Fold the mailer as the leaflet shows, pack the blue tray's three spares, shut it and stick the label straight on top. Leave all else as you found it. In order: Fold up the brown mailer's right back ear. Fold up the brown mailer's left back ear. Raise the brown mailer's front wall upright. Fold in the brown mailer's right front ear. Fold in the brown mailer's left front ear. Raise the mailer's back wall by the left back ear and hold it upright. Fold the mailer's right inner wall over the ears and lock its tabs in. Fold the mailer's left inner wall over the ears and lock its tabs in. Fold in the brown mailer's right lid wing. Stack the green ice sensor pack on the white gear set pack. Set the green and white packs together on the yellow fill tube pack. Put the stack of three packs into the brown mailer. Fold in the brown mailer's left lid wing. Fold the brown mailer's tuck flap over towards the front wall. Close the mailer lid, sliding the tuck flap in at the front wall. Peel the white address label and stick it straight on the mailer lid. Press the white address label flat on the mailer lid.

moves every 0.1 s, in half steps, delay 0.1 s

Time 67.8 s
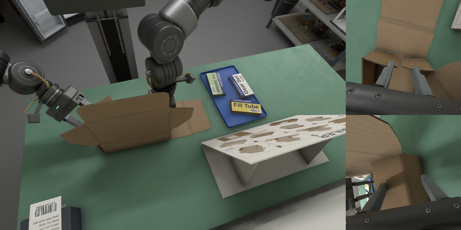C560 R444635316567569472426564480078e336566333 L497638330501600498523498403042e535544372

R524536488491500539497
R514542486490502541497
R506544485490502541484
R499542482488500540500e604474499
R492540482490500541474
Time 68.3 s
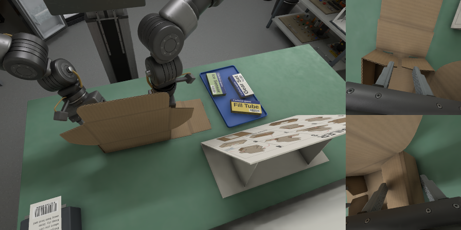C560 R449645315537586464408530476076e369557328 L497638330501600497523497403042e535544372

R489532480489502543500
R485526479490502541472
R484520481492500531500
R486516481494500521486
R487512484497500514500
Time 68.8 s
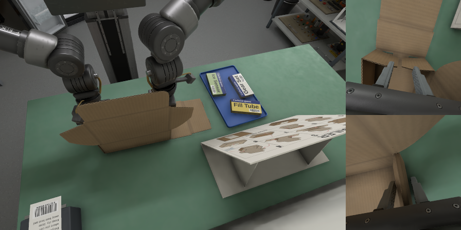C560 R446650311511590458403500474027e387554330 L497638330500600497523497403042e535544372

R488508487499500508485
R490508487501502503500
R491506490502502501500
R491506490501502503500
R492502493502502501500
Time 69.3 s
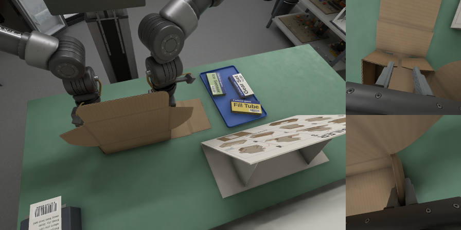C560 R445650310510590458403499474009e388554330 L497638330500600497523497403042e535544372

R492500493503502499497
R492498493503502497500
hold
hold
hold
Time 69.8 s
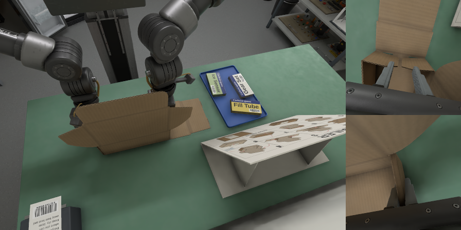C560 R444650310511590459403500474009e386554330 L497638330500600497522497402042e535544372

R495506496497502512504
R494514498493502523500
R496524499492502520500
R496534499
R497538501
